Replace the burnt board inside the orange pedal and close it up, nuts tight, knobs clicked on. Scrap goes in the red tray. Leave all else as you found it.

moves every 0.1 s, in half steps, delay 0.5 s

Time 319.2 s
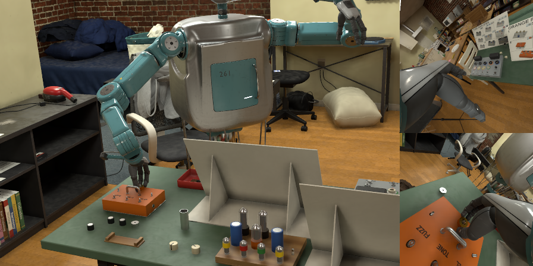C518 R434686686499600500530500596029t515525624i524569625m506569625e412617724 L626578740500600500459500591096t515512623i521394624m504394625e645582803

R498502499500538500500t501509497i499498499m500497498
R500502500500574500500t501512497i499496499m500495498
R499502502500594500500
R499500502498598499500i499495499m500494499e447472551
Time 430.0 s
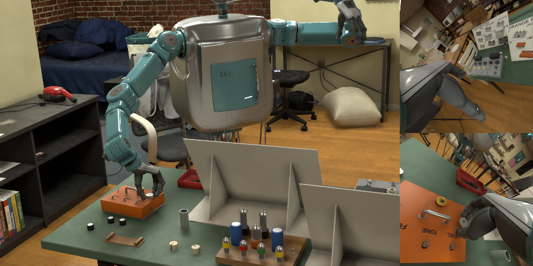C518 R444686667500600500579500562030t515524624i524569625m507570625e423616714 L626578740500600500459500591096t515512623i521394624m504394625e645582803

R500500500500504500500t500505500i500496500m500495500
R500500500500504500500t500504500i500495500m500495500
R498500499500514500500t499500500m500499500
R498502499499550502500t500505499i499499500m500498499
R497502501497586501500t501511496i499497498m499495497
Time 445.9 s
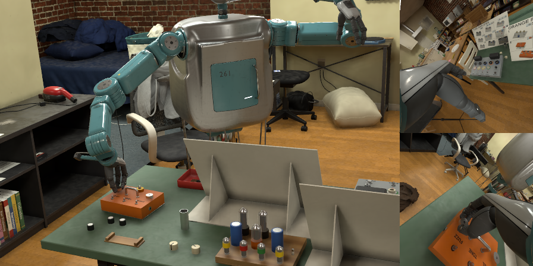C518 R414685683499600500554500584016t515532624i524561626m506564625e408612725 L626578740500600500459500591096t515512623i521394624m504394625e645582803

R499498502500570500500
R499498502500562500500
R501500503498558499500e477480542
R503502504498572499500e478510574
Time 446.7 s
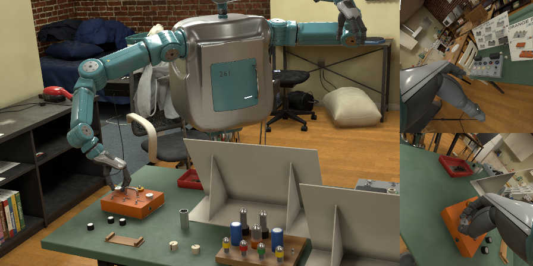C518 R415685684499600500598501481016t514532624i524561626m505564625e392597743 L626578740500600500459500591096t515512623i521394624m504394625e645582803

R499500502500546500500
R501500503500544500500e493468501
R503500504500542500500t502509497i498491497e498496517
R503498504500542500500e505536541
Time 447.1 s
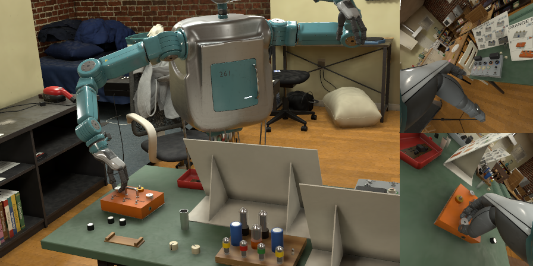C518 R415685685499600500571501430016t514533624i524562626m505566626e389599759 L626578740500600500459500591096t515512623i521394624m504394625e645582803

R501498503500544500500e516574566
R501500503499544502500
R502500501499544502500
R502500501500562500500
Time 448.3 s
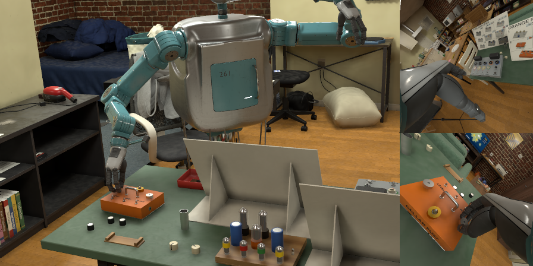C518 R416685684500600500446500416016t516532624i524562626m505565626e411635776 L626578740500600500459500591096t515512623i521394624m504394625e645582803

R504498500501532503500
hold
Rt500510498i499493498
R504498500501498498500t500509498
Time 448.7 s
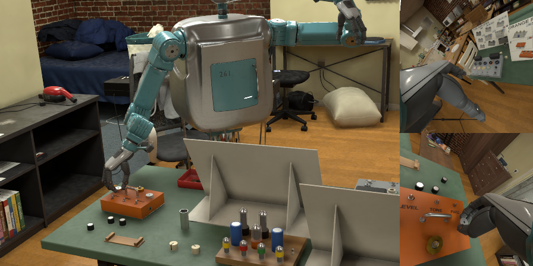C518 R415685683500600500402500480016t516532624i524561625m505564625e431648761 L626578740500600500459500591096t515512623i521394624m504394625e645582803

Rt500504499i499497499m500498499
R503496499500496500500t500499500i499500500m500500499
R502492501500492500500t500498500i499501500m500501500
R501486503500488500500t500498500i500501500m500501500
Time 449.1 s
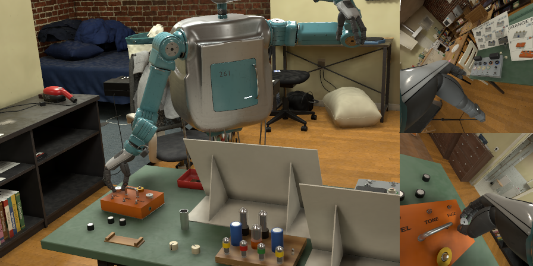C518 R415685683499600500400499495016t516532624i524561626m505564625e435649757 L626578740500600500459500591096t515512623i521394624m504394625e645582803

R498484504500478500500t500497500i500501500m500502500
R498488504500466500500t500496500i500503500m500504500
R497494501502442501500t500495500i500506500m500503500e447480546
R497498501503414499500i500505499m501502500
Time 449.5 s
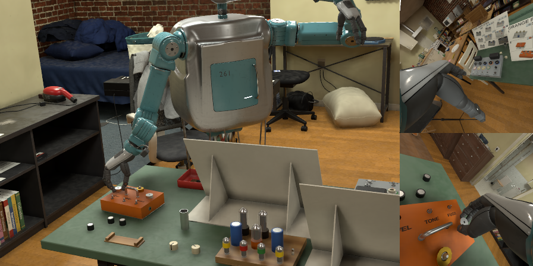C518 R416685683499600500400499494018t516531624i524563626m505566625e435649757 L626578740500600500459500591096t515512623i521394624m504394625e645582803

R499500502501396498500m501500500
R500500500499392497500e406428567
R500498500500392500500
R500498500500392500500
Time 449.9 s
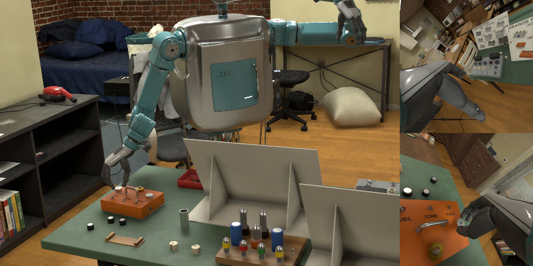C518 R415682684499600500406499467026t515527624i524567626m505569626e427647764 L626578740500600500459500591096t515512623i521394624m504394625e645582803

R498500499499398497500
R498500499500406496500
R498498499499414497500
R499498497499428497500
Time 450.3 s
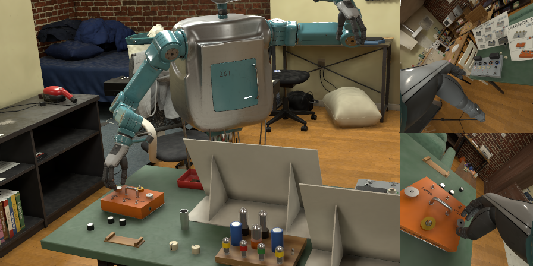C518 R415682684498600501456500410030t515525624i524570625m506569625e408633777 L626578740500600500459500591096t515512623i521394624m504394625e645582803

R496500495500438500500e483454456
R496500495500442500500e506516481
R498500499500430500500e520554484
R500500500501414498500e522550460
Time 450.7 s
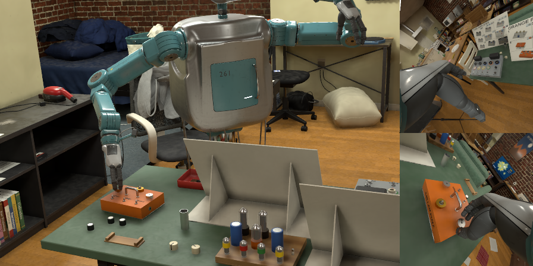C518 R415682685499600501525501403030t515525624i524570625m506569625e391608772 L626578740500600500459500591096t515512623i521394624m504394625e645582803

R503500499501402498500
R504498497500396500500
R501500498500394500500
R498498499502398501500
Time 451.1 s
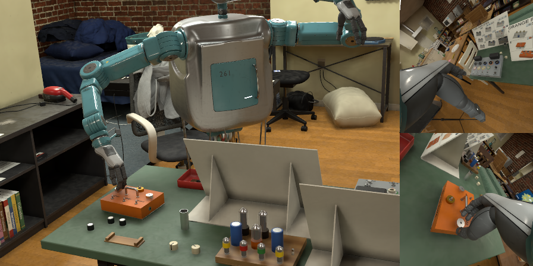C518 R414682684499600500567501426030t515525624i524570625m506569625e391607765 L626578740500600500459500591096t515512623i521394624m504394625e645582803

R496498498501400503500
R498500499501400503500
R500500500502398501500
R500500500502394501500
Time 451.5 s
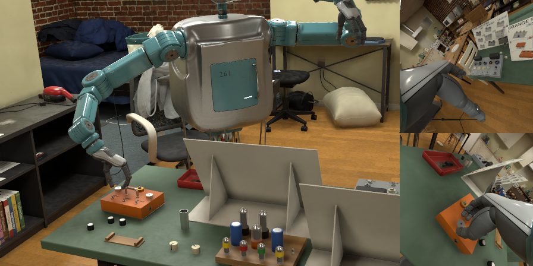C518 R415683684500600500600500491030t515525624i524570625m506569625e395610748 L626578740500600500459500591096t515512623i521394624m504394625e645582803

R501502498501400503500
R501510498501424503500
R500518500501450503500
R499518502499470502500
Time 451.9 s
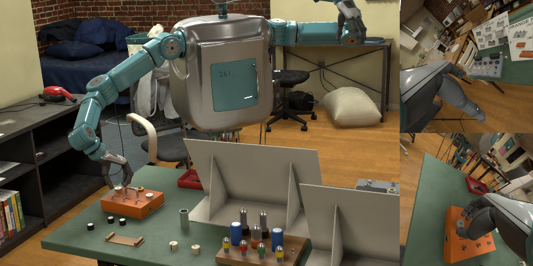C518 R415682684500600500579500561030t515525624i524570625m506569625e404612731 L626578740500600500459500591096t515512623i521394624m504394625e645582803

R500516500500484500500
hold
R500502500500498500500
hold
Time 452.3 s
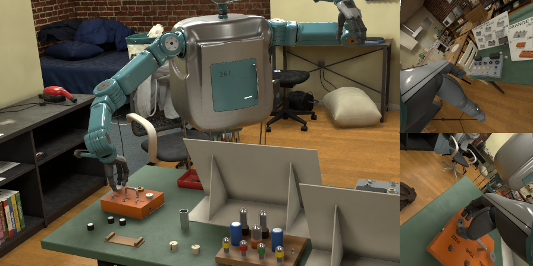C518 R415684683500600500533500594030t515525624i524570625m506569625e410614724 L626578740500600500459500591096t515512623i521394624m504394625e645582803

hold
R500502500499502502500t500504500i500498500m500496500
R500502500500504500500t500505500i500492500m500495500
R500500500500504500500t500505500i500491500m500495500
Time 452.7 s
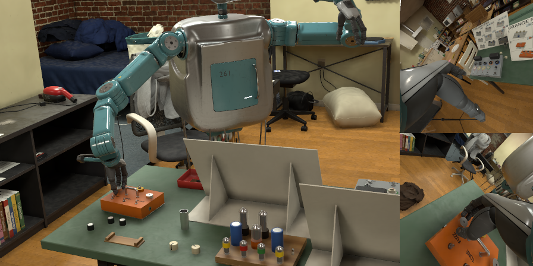C518 R415686684500600501525500597030t515525624i524570625m506569625e411615723 L626578740500600500459500591096t515512623i521394624m504394625e645582803

R500500500500504500500t500504500i500496500m500494500
R500500500500504500500t500501500i499500500m500499500
R500500500500512500500t500505499i499499500m500498499
R500500500500548500500t501509497i499496499m500497498
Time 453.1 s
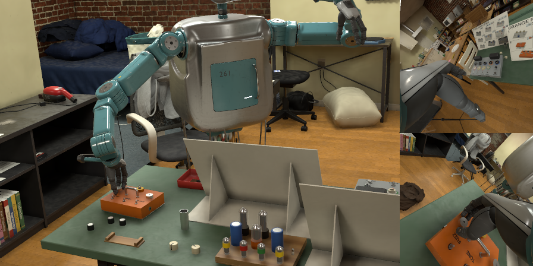C518 R415686684499600500526500597027t515526624i524569625m506567626e411615724 L626578740500600500459500591096t515512623i521394624m504394625e645582803

R500500500500586500500t501508498i500497499e476492523
R499500502498602499500t501509498i499495499m500496499
R499500502498604499500t501510498m500495499
R497500501500602500500t502511497m499495498
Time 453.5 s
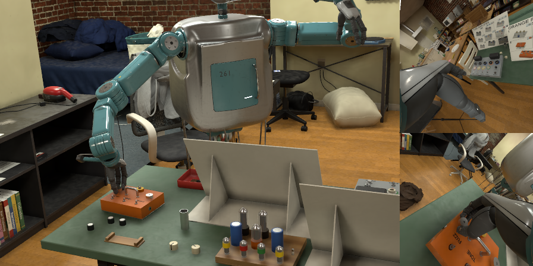C518 R415686684499600500532500595020t515529625i524564625m506563626e411615724 L626578740500600500459500591096t515512623i521394624m504394625e645582803

R498500499500600500500t502512497i499495499m499494498
R500500500498598499500i499494498
R499500502498596499500
R499500502498598499500
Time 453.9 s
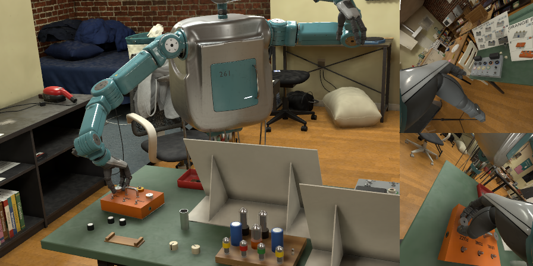C518 R415686684499600500585501553018t514530624i524562625m507563625e404613732 L626578740500600500459500591096t515512623i521394624m504394625e645582803

R499500502499604502500
R498500499497594501500
R496502495497578501500e483468539
R497504496500564500500
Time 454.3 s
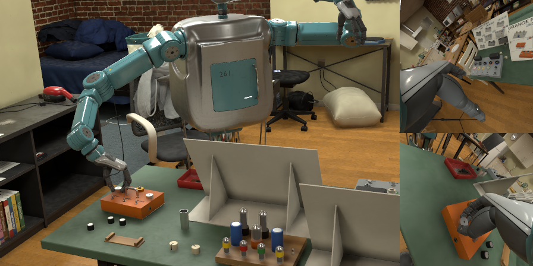C518 R415686684499600501599501483017t515530624i523562625m506563625e394609748 L626578740500600500459500591096t515512623i521394624m504394625e645582803

R498502499500560500500t500509497m500491496e493482521
R498500499500558500500e511536547
R498500499499560502500e535588569
R497502501499562502500e551604569
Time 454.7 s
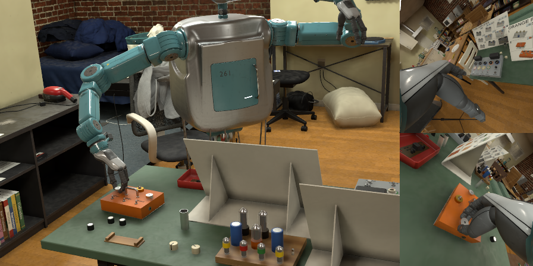C518 R415686684500600500566501425016t516532624i523561625m506564626e390604762 L626578740500600500459500591096t515512623i521394624m504394625e645582803

R497500501499572502500
R497502501499588502500t498509498i500496499
R497502501499602502500
R497500501501608503500
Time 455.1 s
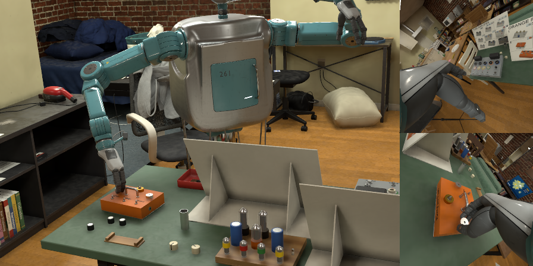C518 R415686684500600501528501404016t517532624i523561625m507564626e392610771 L626578740500600500459500591096t515512623i521394624m504394625e645582803

R499500502501608503500
R499500502501606503500
R499500502499606502500e593550425
R499500502499606502500t497510497
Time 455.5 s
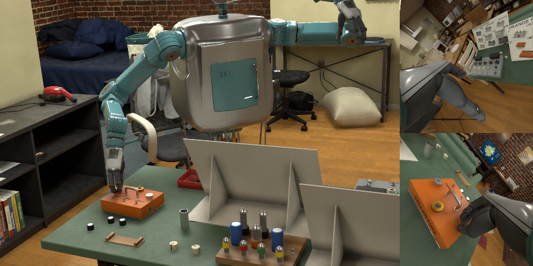C518 R415686684500600500467500406016t517531624i524561625m507564626e409634779 L626578740500600500459500591096t515512623i521394624m504394625e645582803

R501500503502582501500
R501500503502540501500
R500500504502510501500
hold
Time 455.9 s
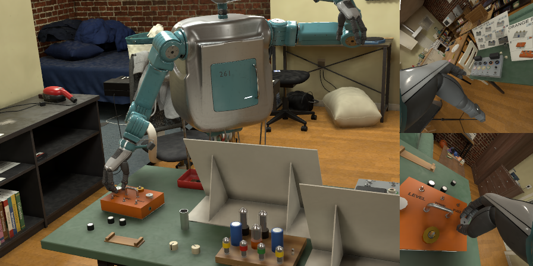C518 R415686684500600499409500458016t517531624i524561625m507563626e432649767 L626578740500600500459500591096t515512623i521394624m504394625e645582803

hold
hold
Rt499505498i499498499m500496498
R499498502502496501500t501500500i500500501m500499500
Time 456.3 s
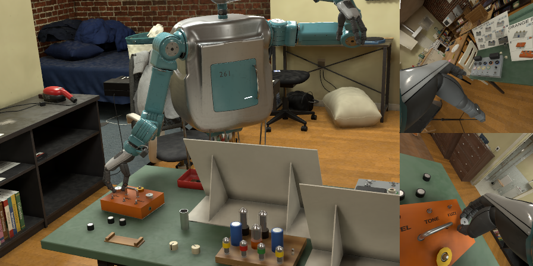C518 R415686684500600500400500495016t516532624i524561625m507564626e441652757 L626578740500600500459500591096t515512623i521394624m504394625e645582803

R499492502502490501500t500499500i500501500m500501500
R499484502500484500500t500498500i500502500m500501500
R499482502500474500500t499498500i500502499m500502499
R499484502500460500500t499498500i500503500m500503500
R497492501500432500500t499496500i500505500m500504500e440480556
R497496501500408500500t499496500i500505500e416464575
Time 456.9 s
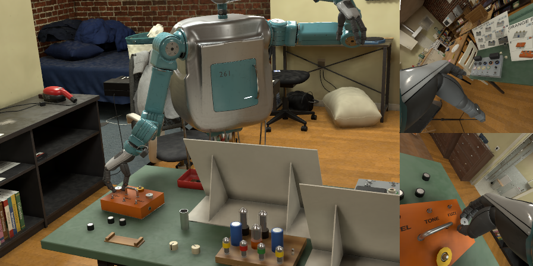C518 R415686684499600500400499494018t517531624i524562626m507565626e440651758 L626578740500600500459500591096t515512623i521394624m504394625e645582803

R499498502501394498500
R500500500501392498500
R500500500499392497500i499500500
R500500500499392497500
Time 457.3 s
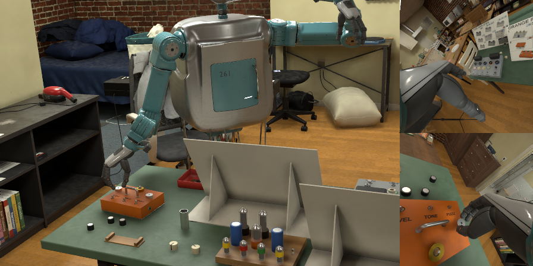C518 R415682684499600500405499470023t516528624i524565625m507567626e432649765 L626578740500600500459500591096t515512623i521394624m504394625e645582803

R498498499499396497500
R498498499499402497500
R499498497499410497500
R497500496500420500500
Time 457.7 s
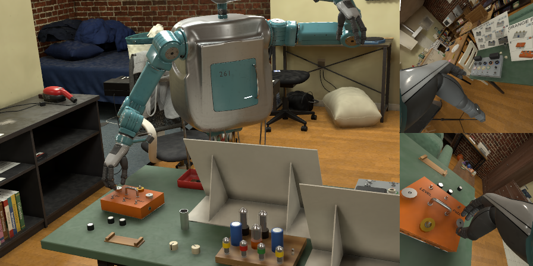C518 R415682685499600501452501412030t515525624i524569625m507570626e412636779 L626578740500600500459500591096t515512623i521394624m504394625e645582803

R496500495500422500500e484468450
R497500496501414498500e508518452
R501498498499404497500
R504498497501396498500
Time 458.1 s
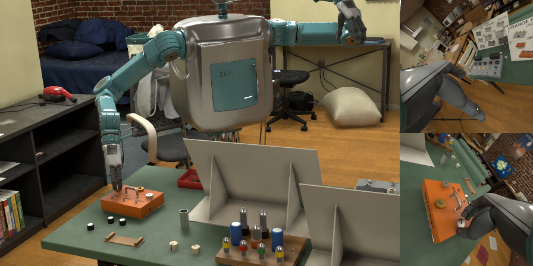C518 R415682685499600501525501403030t515525624i523569625m507570626e393613774 L626578740500600500459500591096t515512623i521394624m504394625e645582803

R502500496500392500500
R499498497500394500500
R498498499502396501500
R497498501502396501500
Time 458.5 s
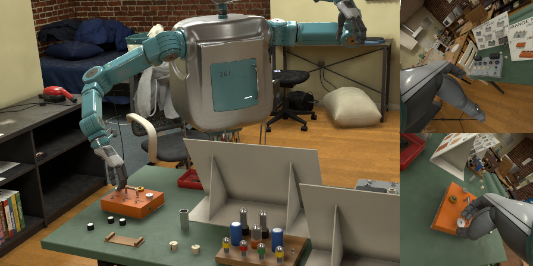C518 R415683684499600501577501436030t515525624i523569625m507570626e393611762 L626578740500600500459500591096t515512623i521394624m504394625e645583803

R498498499502398501500
R500500500501396503500
R501502498499394502500
R501508498502410501500
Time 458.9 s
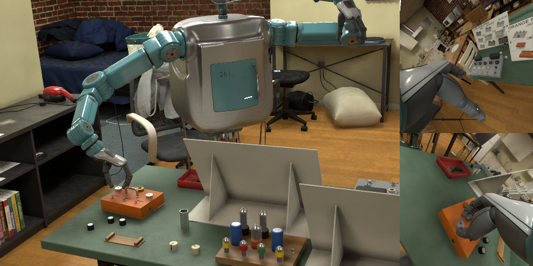C518 R415682684500600500600500509030t515525624i523569625m507569626e398611741 L626578740500600500459500591096t515512623i521394624m504394625e645582803

R501514498501436503500
R502518501499462502500
R502518501499478502500
R500512500
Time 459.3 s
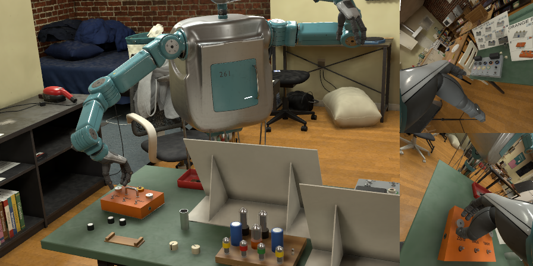C518 R415682684500600500565500576030t515525624i523569625m507569626e407613727 L626578740500600500459500591096t515512623i521394624m504394625e645582803

R500506500500496500500
R500502500
hold
Rm500498499
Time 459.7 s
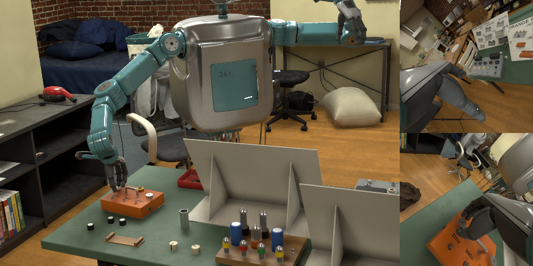C518 R415685684500600500529500596030t515525624i523569625m507569626e411615724 L626578740500600500459500591096t515512623i521394624m504394625e645582803

R500500500500502500500t500505500i500496500m500494499
hold
R500500500500504500500i500496500m500495500
Rt500504500i500496500m500496500
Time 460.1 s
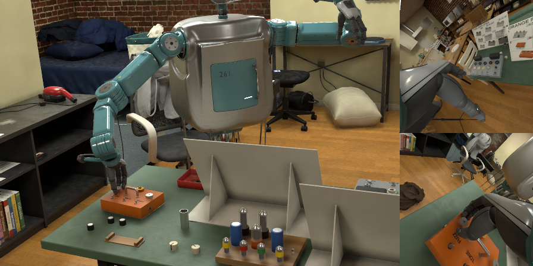C518 R415686684500600500525500597030t515525624i523569625m507569626e411615724 L626578740500600500459500591096t515512623i521394624m504394625e645582803

R500500500500504500500t500504500i500496500m499500500
R500500500500506500500t500501500i501500500m499499500
R498500499500532500500t500505498i500498499m500497499
R498500499500572500500t501509497i499496498m500495498
R497500501500598500500t501507498i499496499m500496499e468490533
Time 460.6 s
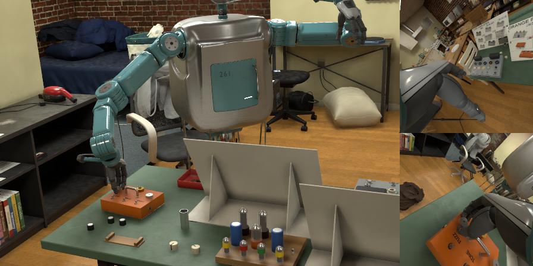C518 R415686684500600500527500596021t515529624i523565625m507564625e411615724 L626578740500600500459500591096t515512623i521394624m504394625e645582803

R497500501499606502500
R499500502499604502500t502508498i499496499m500496498
R499500502498600499500t502509498i499495499m500495498
R499500502498598499500
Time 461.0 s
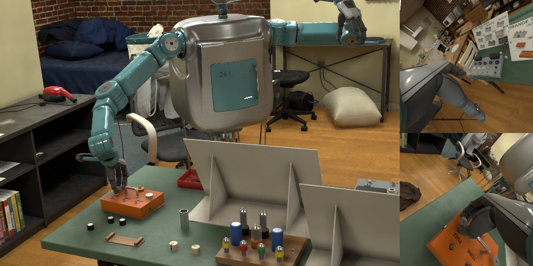C518 R415686684500600500544500590018t515530624i524564625m506563625e410615726 L626578740500600500459500591096t515512623i521394624m504394625e645582803

R500500500498600499500t502510497
R499500502498602499500
R499500502498604499500
R499500502498600499500
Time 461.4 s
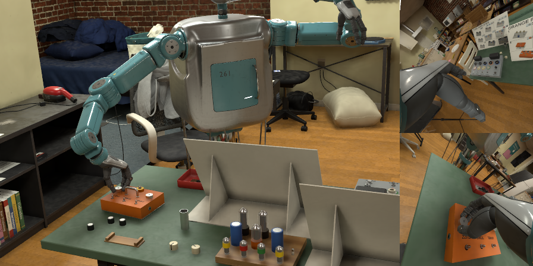C518 R415686684499600500594501534017t515531624i524564625m506563625e400612738 L626578740500600500459500591096t515512623i521394624m504394625e645582803

R498502499500588500500
R502500501500576500500e491482538
R504500502500570500500e505516549
R502500501498570499500e522552555
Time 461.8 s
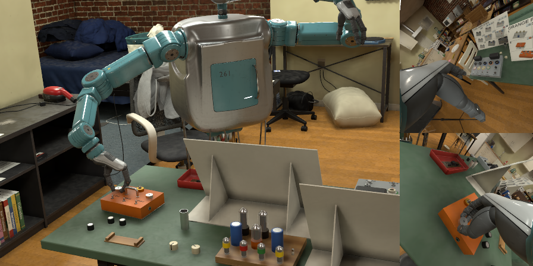C518 R415686684499600501592501461017t515531624i524564625m507562625e392609757 L626578740500600500459500591096t515512623i521394624m504394625e645582803

R502500501498572499500t503509498
R503500499500578500500
R501500498500590500500
R501500498500602500500
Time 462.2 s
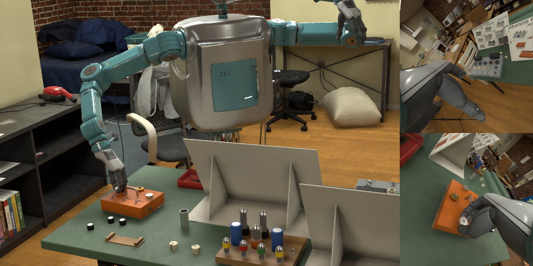C518 R415686684499600501557501418017t515531624i524564625m507563625e390606765 L626578740500600500459500591096t515512623i521394624m504394625e645582803

R503500499499608502500
R503500499499608502500
R501500498500608500500
R502500496502608501500
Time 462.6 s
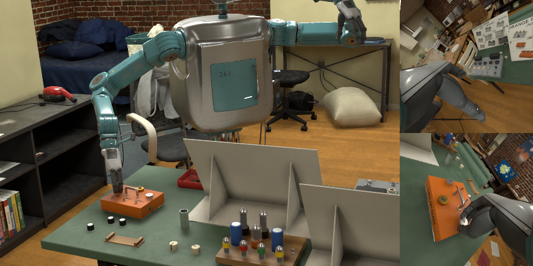C518 R415686684500600501499501400017t516531624i524564625m507562625e402626779 L626578740500600500459500591096t515512623i521394624m504394625e645582803

R502500496502606501500
R504500497502590501500e569520419
R504500497502550501500
R501500498502516501500
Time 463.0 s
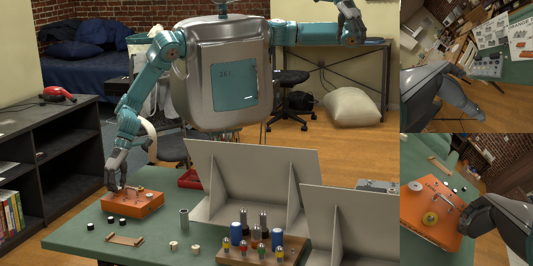C518 R415686685500600499428500430017t516530624i524563625m506561625e426646773 L626578740500600500459500591096t515512623i521394624m504394625e645582803

hold
hold
Rt501507498i500498499m500499499
R501498498500496500500t500501500i500499500m500499500
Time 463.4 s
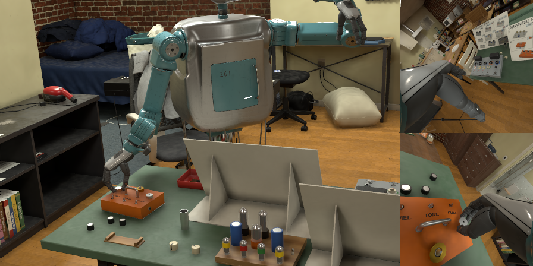C518 R415686684500600500401500488017t516530624i524563625m506561625e439652760 L626578740500600500459500591096t515512623i521394624m504394625e645582803

R501490498500492500500t500499500i500501500m500501500
R501484498500486500500t500498500i500501500m500501500
R500484500501476498500t500498500i500502500m500502500
R500486500503462499500t500497500i500503500m500503500
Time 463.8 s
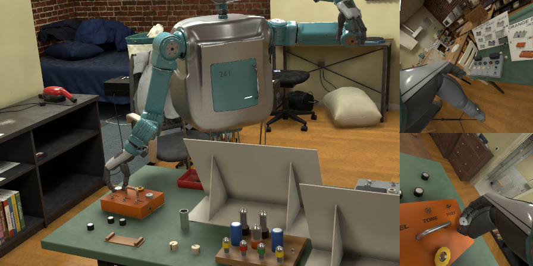C518 R415686684499600500400499495017t516530624i524563625m506561625e440652758 L626578740500600500459500591096t515512623i521394624m504394625e645582803

R500492500502434501500t500496500i500504500m500506500
R499498502500406500500t500497500i500504500e419466577
R498500504501394498500
R499500502501392498500i500501500
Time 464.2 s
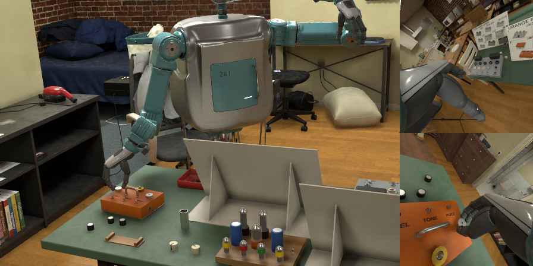C518 R415684684499600499401499487020t515528624i524564625m506563625e439651759 L626578740500600500459500591096t515512623i521394624m504394625e645582803

R500500500501392498500
R500500500501392498500
R500500500499398497500
R498500499499404497500
